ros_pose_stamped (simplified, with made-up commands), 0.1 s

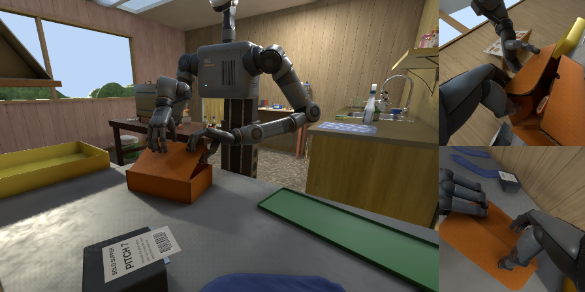R 469 -5 147, -14 7 -99, 95 31 -11, 76, tips 17 0 124, 28 93 125, 6 93 125, -17 93 121. L 458 112 130, 73 -30 -61, -37 58 -72, 33, tips 17 -21 124, 26 -73 125, 6 -69 124, -14 -65 121. Base. Camera 966 524 339, -82 -51 -27, -53 85 1
right_pose: {position: {x: 0.4686, y: -0.0053, z: 0.1467}, orientation: {x: -0.588, y: -0.805, z: 0.011, w: 0.076}}
right_gripper: {position: 0.0763}
right_thumb: {thumb_x: 0.0170, thumb_y: 0.0001, thumb_z: 0.1238}
right_index: {index_x: 0.0278, index_y: 0.0928, index_z: 0.1250}
right_middle: {middle_x: 0.0056, middle_y: 0.0931, middle_z: 0.1246}
right_ring: {ring_x: -0.0167, ring_y: 0.0929, ring_z: 0.1212}
left_pose: {position: {x: 0.4578, y: 0.1124, z: 0.1299}, orientation: {x: -0.340, y: 0.832, z: -0.307, w: 0.314}}
left_gripper: {position: 0.0331}
left_thumb: {thumb_x: 0.0169, thumb_y: -0.0214, thumb_z: 0.1238}
left_index: {index_x: 0.0259, index_y: -0.0730, index_z: 0.1252}
left_middle: {middle_x: 0.0056, middle_y: -0.0690, middle_z: 0.1245}
left_ring: {ring_x: -0.0142, ring_y: -0.0652, ring_z: 0.1212}
base: {forward: 0.0000, left: 0.0000, turn_left: 0.000}

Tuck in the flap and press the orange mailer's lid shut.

right_pose: {position: {x: 0.4696, y: -0.0053, z: 0.1467}, orientation: {x: -0.588, y: -0.805, z: 0.012, w: 0.077}}
right_gripper: {position: 0.0764}
right_thumb: {thumb_x: 0.0171, thumb_y: 0.0002, thumb_z: 0.1239}
right_index: {index_x: 0.0276, index_y: 0.0930, index_z: 0.1249}
right_middle: {middle_x: 0.0056, middle_y: 0.0933, middle_z: 0.1246}
right_ring: {ring_x: -0.0166, ring_y: 0.0930, ring_z: 0.1212}
left_pose: {position: {x: 0.4588, y: 0.1120, z: 0.1284}, orientation: {x: -0.340, y: 0.832, z: -0.305, w: 0.314}}
left_gripper: {position: 0.0291}
left_thumb: {thumb_x: 0.0168, thumb_y: -0.0241, thumb_z: 0.1230}
left_index: {index_x: 0.0257, index_y: -0.0692, index_z: 0.1245}
left_middle: {middle_x: 0.0056, middle_y: -0.0691, middle_z: 0.1244}
left_ring: {ring_x: -0.0144, ring_y: -0.0651, ring_z: 0.1212}
base: {forward: 0.0001, left: 0.0000, turn_left: 0.000}
